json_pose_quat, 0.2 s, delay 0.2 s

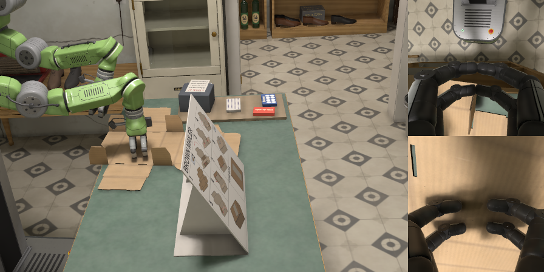R 556 -29 -4, 0 1 -100, -24 97 1, 30, tips 18 -25 126, 18 22 127, -18 22 127, -18 -22 127. L 367 119 65, -29 -17 -94, -5 99 -16, 0, tips 18 8 131, 18 -5 131, -18 -6 131, -18 6 131. Base. Camera 1050 -1591 949, -15 86 -49, 99 13 -6
{"right": {"position": [0.556, -0.029, -0.004], "rotation": [0.001, -0.122, 0.992, 0.007], "gripper": 0.030, "thumb": [0.018, -0.025, 0.126], "index": [0.018, 0.022, 0.127], "middle": [-0.018, 0.022, 0.127], "ring": [-0.018, -0.022, 0.127]}, "left": {"position": [0.367, 0.119, 0.065], "rotation": [0.146, 0.014, -0.986, 0.085], "gripper": 0.000, "thumb": [0.018, 0.008, 0.131], "index": [0.018, -0.005, 0.131], "middle": [-0.018, -0.006, 0.131], "ring": [-0.018, 0.006, 0.131]}, "base": [0.000, 0.000, 0.000]}

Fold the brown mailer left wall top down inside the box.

{"right": {"position": [0.552, -0.029, -0.017], "rotation": [-0.004, -0.122, 0.992, 0.012], "gripper": 0.043, "thumb": [0.018, -0.029, 0.130], "index": [0.018, 0.029, 0.130], "middle": [-0.018, 0.029, 0.130], "ring": [-0.018, -0.029, 0.129]}, "left": {"position": [0.384, 0.111, 0.041], "rotation": [0.125, 0.009, -0.988, 0.087], "thumb": [0.018, 0.007, 0.129], "index": [0.018, -0.003, 0.129], "middle": [-0.018, -0.003, 0.129], "ring": [-0.018, 0.003, 0.129]}}
